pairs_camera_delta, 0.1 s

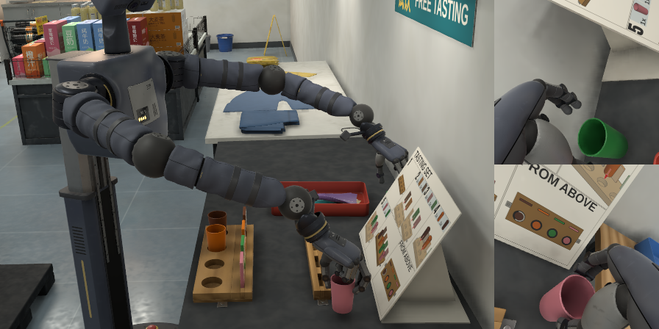R 213 265 1291, 4 94 34, 96 6 -28, 45, tips 15 14 124, 24 74 125, 6 73 125, -10 42 56, -22 40 51. L 438 53 1759, 20 92 34, -62 -15 77, 73, tips 15 -3 125, 24 -90 126, 6 -91 126, -10 -40 66, -22 -39 60. Base. Camera 785, -4 -94 -35

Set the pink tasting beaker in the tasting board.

R: position x=-8 y=-13 z=-5 grip=-15 thumb thumb_x=+1 thumb_y=+12 thumb_z=-2 index index_x=-1 index_y=-6 index_z=-1 middle middle_x=+0 middle_y=-7 middle_z=-2 ring ring_x=+0 ring_y=+1 ring_z=-1 little little_x=+0 little_y=+1 little_z=-1 | L: position x=+0 y=+0 z=+0 grip=+1 thumb thumb_x=+0 thumb_y=+0 thumb_z=+0 index index_x=+0 index_y=+0 index_z=+0 middle middle_x=+0 middle_y=+0 middle_z=+0 ring ring_x=+0 ring_y=+0 ring_z=+0 little little_x=+0 little_y=+0 little_z=+0 | base forward=+0 left=+0 turn_left=+0.0
